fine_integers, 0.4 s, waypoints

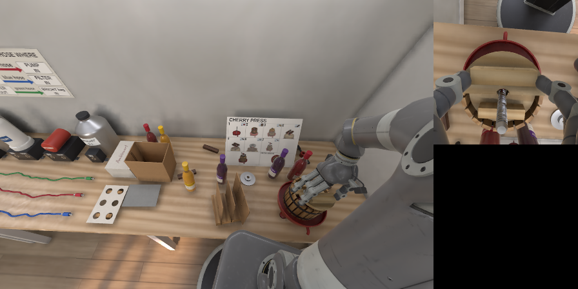R 377 -127 252, -26 -7 -96, -31 95 1, 83, tips 0 -57 176, 30 95 176, 0 50 178, -30 97 176. Base. Camera 14 182 841, 61 21 -76, 32 -95 0
37655,-12665,25153,4491,-28366,402,8328,0,-5698,17579,3034,9494,17565,0,4960,17790,-3034,9694,17587,0,0,0

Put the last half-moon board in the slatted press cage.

37949,-12589,24070,4475,-28458,440,6821,0,-3319,17302,3034,9464,17577,0,1434,17000,-3034,9731,17574,-8,0,2
